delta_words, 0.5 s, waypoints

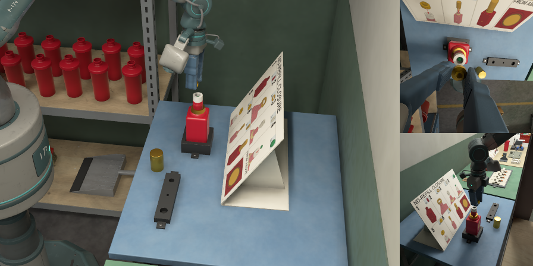R -22 914 1320, -4 99 -14, -31 -14 -94, 27. Base. Camera 1955, 0 64 77, 100 0 0

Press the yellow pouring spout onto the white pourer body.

R right 2 down 2 near 2 tipaway 0 close 7 B500500500
